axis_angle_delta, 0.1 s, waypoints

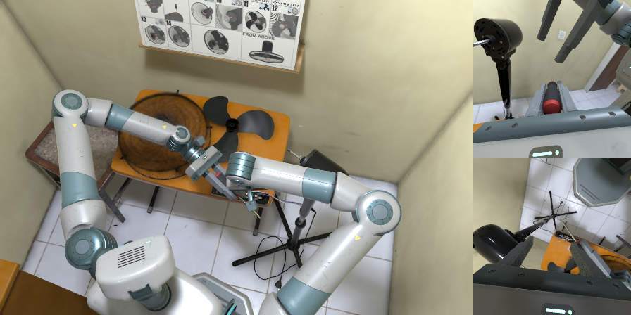R 467 -58 1026, 21 -12 -97, -44 88 -20, 97. L 452 25 947, -21 -93 -30, -92 8 38, 30. Base. Camera 29 -257 2259, 37 23 -90, 48 -88 -3

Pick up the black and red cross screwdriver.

right position: 4.5 -3.9 1.7; rotation: 0.18 -0.02 -0.98 35.1; gripper: 11.6
left position: 5.7 0.6 -1.2; rotation: -0.04 0.99 0.16 27.4; gripper: 0.0
base: 0.0 0.0 0.0
